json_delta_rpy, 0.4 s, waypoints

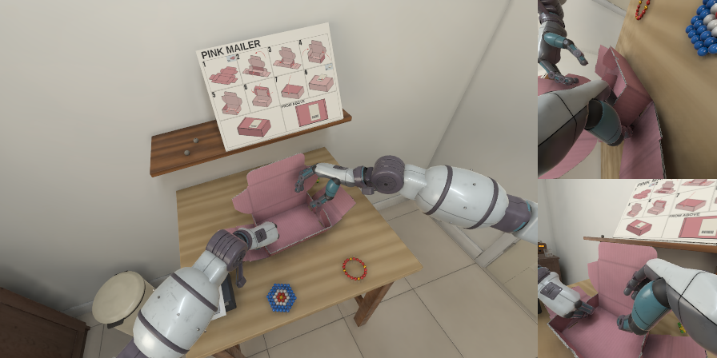R 763 -108 932, 11 60 -79, 88 32 37, 47, tips 21 24 153, 30 91 155, 6 92 154. L 762 74 803, 60 5 -79, -8 100 -1, 0, tips 17 -47 152, 25 -63 154, 6 -65 154. Base. Camera 293 122 1551, 68 -16 -71, -33 -94 -11

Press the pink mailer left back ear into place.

{"right": {"position": {"x": 58.7, "y": -10.9, "z": 14.9}, "rotation": {"roll": 3.2, "pitch": -2.4, "yaw": 3.9}, "grip": 0.42, "thumb": {"thumb_x": 0.0, "thumb_y": -1.9, "thumb_z": 0.0}, "index": {"index_x": 0.0, "index_y": 1.3, "index_z": 0.0}, "middle": {"middle_x": 0.0, "middle_y": 1.9, "middle_z": 0.0}}, "left": {"position": {"x": 3.8, "y": 1.6, "z": -24.1}, "rotation": {"roll": 0.5, "pitch": 1.5, "yaw": 0.0}, "thumb": {"thumb_x": 8.0, "thumb_y": -26.4, "thumb_z": -9.9}, "index": {"index_x": 3.0, "index_y": 17.3, "index_z": -7.5}, "middle": {"middle_x": -0.2, "middle_y": 7.2, "middle_z": -3.8}}}
